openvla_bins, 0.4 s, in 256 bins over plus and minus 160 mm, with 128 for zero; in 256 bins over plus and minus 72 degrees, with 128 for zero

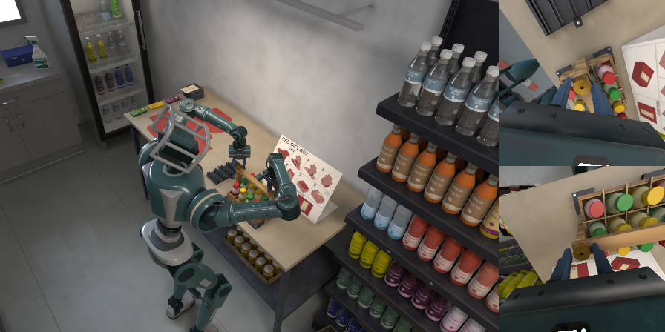R 114 130 1837, -3 76 65, -65 -51 56, 38. L -53 -1 1982, -3 76 65, 100 0 4, 38. Base. Camera 2331, 3 -76 -65

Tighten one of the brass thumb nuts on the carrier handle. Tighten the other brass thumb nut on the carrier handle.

127 129 129 129 100 104 88 128 129 129 129 100 104 88 128 128 128
